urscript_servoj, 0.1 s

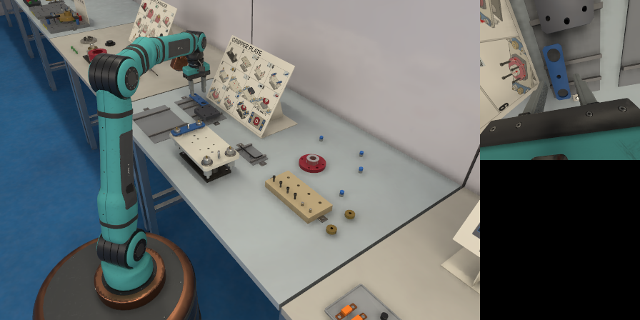R joints -49 10 93 0 77 -55, 514 522 910, -1 -1 -100, -97 -24 1, 48. Base. Camera 110 -1021 1700, 29 75 -59, 93 -37 -1
servoj([-0.8564, 0.1706, 1.6310, -0.0012, 1.3447, -0.9596])
rq_move(144)
set_base([0.000, 0.000, 0.0000])

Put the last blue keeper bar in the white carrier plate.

servoj([-0.8575, 0.1770, 1.6308, 0.0014, 1.3348, -0.9364])
set_base([0.000, 0.000, 0.0001])
